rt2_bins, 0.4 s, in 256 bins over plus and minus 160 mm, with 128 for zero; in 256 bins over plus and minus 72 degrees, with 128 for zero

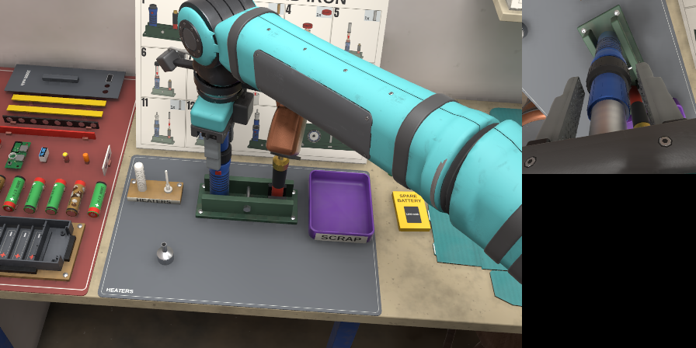R 792 29 141, 0 0 -100, 59 -81 0, 50. Camera 291 373 814, 49 -42 -77, -60 -80 5

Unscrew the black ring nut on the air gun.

0 128 128 128 128 128 130 192
